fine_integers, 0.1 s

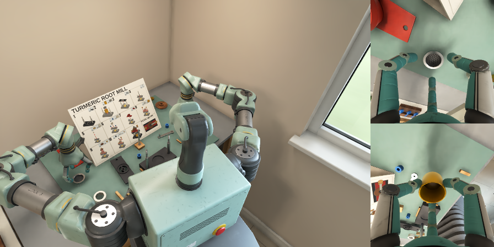R 559 -317 127, 0 0 -100, -99 -12 0, 49, tips 0 -32 146, 28 16 146, -29 16 146. L 519 258 66, 0 0 -100, -25 -97 0, 69, tips 0 43 147, 36 -21 146, -36 -21 146. Base. Camera -275 223 986, 62 -41 -67, -50 -86 6
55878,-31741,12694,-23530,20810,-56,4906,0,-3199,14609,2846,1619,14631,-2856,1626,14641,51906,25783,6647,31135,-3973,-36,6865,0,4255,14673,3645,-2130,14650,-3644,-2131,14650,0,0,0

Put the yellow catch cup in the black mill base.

52897,-26133,17006,-24068,20195,32,3416,0,-2249,14293,1342,832,14110,-1363,829,14115,51930,25794,6649,31131,-3973,-34,6931,0,4282,14677,3676,-2153,14655,-3675,-2153,14655,8,4,1
